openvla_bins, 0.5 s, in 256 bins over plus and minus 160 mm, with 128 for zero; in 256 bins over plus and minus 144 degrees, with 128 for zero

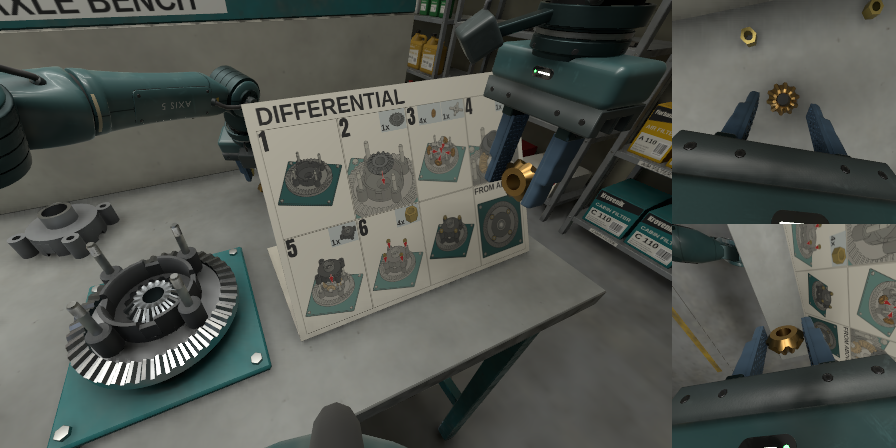R 189 -44 311, 1 77 64, -34 -60 72, 42. L -156 -106 643, 1 47 88, 100 2 -2, 58. Base. Camera 374, 0 -77 -64

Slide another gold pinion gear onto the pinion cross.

128 128 128 128 128 128 75 128 136 142 128 128 128 134 128 128 128
